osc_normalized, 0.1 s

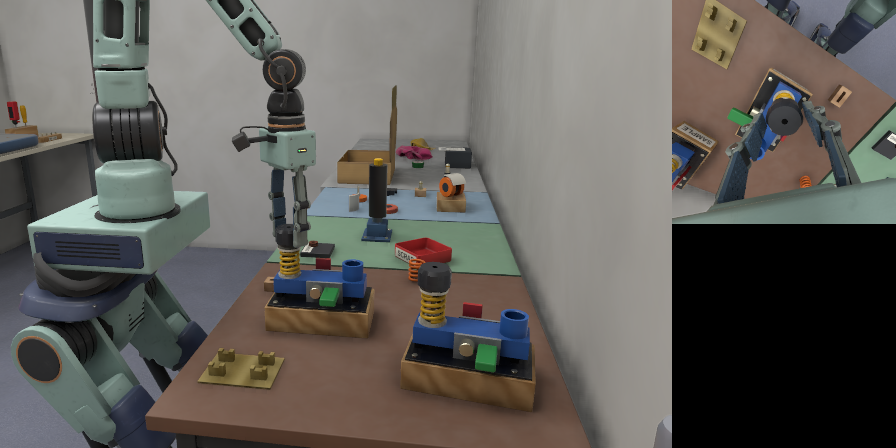R 309 22 178, 0 1 -100, -71 70 1, 58. Base. Camera 545 -907 483, -15 94 -29, 99 16 -1

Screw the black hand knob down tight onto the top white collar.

[0.000, 0.000, 0.000, 0.000, 0.000, 0.000, 0.16, 0.000, 0.000, 0.000]
